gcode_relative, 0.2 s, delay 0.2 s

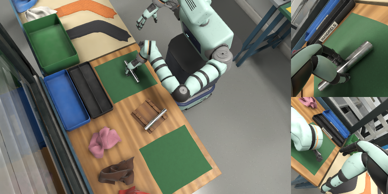R 427 -97 1044, 0 0 -100, 100 0 0, 81, tips 13 -10 103, 18 89 104, 3 90 105. L 564 -4 813, 0 0 -100, -100 -7 0, 31, tips 13 -18 105, 18 -62 106, 3 -62 105. Base. Camera 900 562 1938, -27 -31 -91, -87 49 8

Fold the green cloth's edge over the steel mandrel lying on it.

T2 G91 G1 X0.1 Y0.7 Z10.4 A0.0 B0.0 C-0.3 S31.7
